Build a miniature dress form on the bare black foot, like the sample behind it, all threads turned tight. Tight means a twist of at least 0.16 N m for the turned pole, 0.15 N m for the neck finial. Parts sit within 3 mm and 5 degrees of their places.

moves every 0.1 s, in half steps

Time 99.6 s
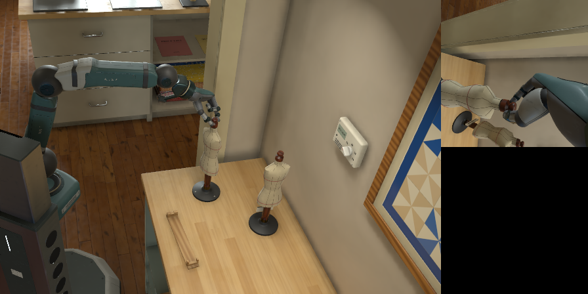C539 R519739579553574459562500579011t516528624i516564625m507545563e389702560

Rm500499504
Rt500499500i500502500m500500506
R502502498498498498500t500498500i500503500m500500503
R507502497493494491500m500500502
R512504498488490482500t500494500i500506500m500500502
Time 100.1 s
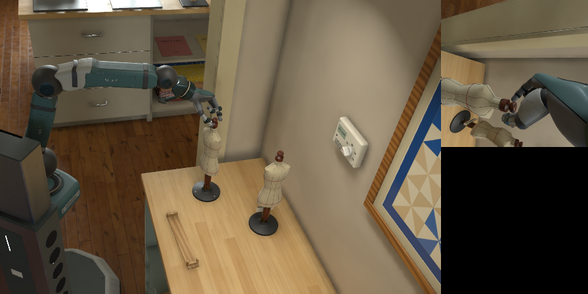C539 R520739578556572458560500580020t515523624i515571625m507544570e389702560

R517506496485488476500
R519506497484488473500t500493500i500507500m499499504
R517506494483490475500
R513506496484492482500m500500502
R506502499491496491500
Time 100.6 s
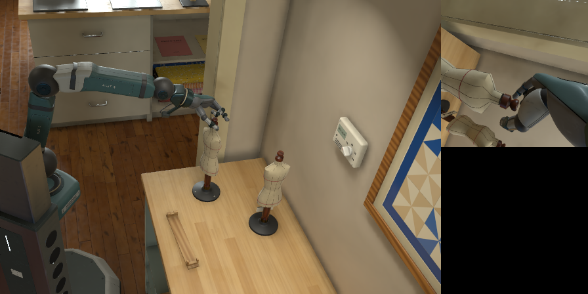C539 R525740577573551456552500586031t515515624i515579625m506543574e387702559

R502500500
hold
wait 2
R516506527500496500500
R529512549500492500500
R510512542500494500500
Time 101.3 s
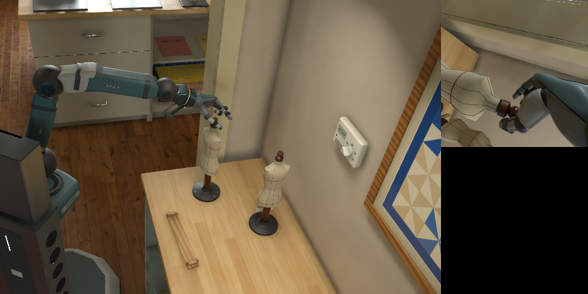C539 R529741582575550457549500587040t514507624i515579625m506544574e391702560

R480508529500494500500
R468508528500496500500t502513501
R464506523500496500500t504517501
R467504521500496500500t507523500
R465502519500496500500t511527500
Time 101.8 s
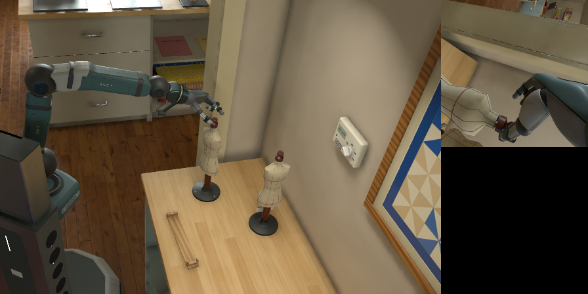C539 R520741588578550462544500590047t508499623i515579625m506544574e384701560

R460506510t511529499
R460506496t510522498
R463496476500502500500t501500500
R478492460500506500500t497490501
R519490454500510500500t496488501
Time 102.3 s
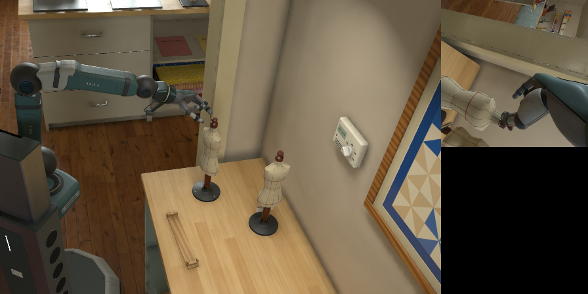C539 R511741585578550461545500589024t518522624i515579625m506544574e374700557

R555490456500512502500t498492501
R574496466500510502500
R571500482500506500500
R559504515500500498500
R540510542500494498500
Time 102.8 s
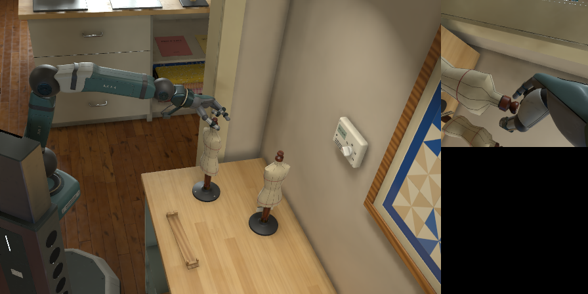C539 R527740579575550456550500586032t515514624i515579625m506544574e389702560

R506510539500492500500
R478508529500494500500t501509500
R468508526498494500500t502514500
R464506523498494500500t503518500
R465504521500496500500t506523500
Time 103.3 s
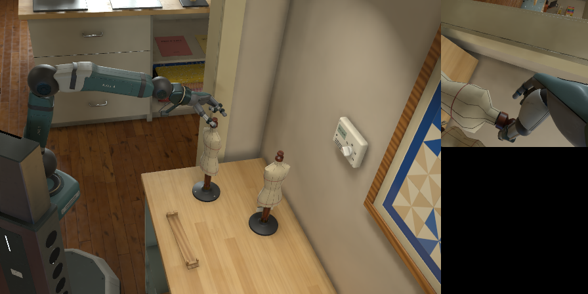C539 R523742586577550461545500589048t508498623i515579625m506544574e386701560

R461502521500496500500t510527500
R460504512t511529499
R460506496t510522498
R463496474502504500500t501499500
R478492458500508500500t497489501
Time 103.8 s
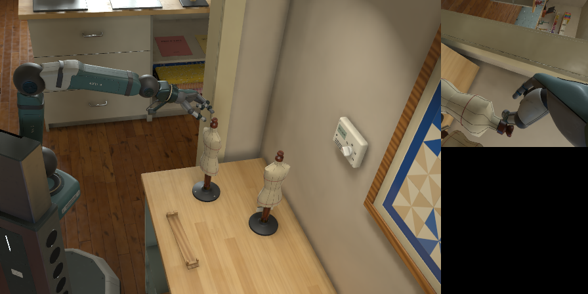C539 R512742588578550462544500590020t519527623i515579625m506544574e376700558

R519492454500510500500
R553492457500510500500t498493501
R571496468500510502500
R574498480
R560504515500500498500t499499500
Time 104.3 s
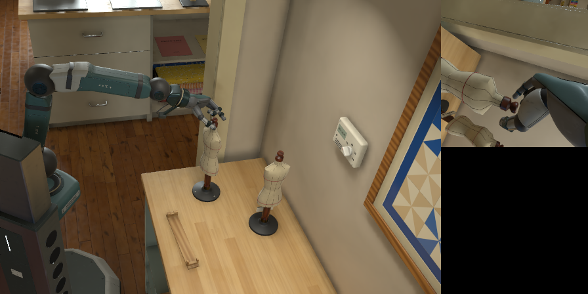C539 R524740578574551456551500586032t516515624i515579625m506544574e386702559

R540512542500494498500
R504510539500492500500
R478508529500494500500t501509500
R468508528498494500500t503514501
R464506523498494500500t504518501
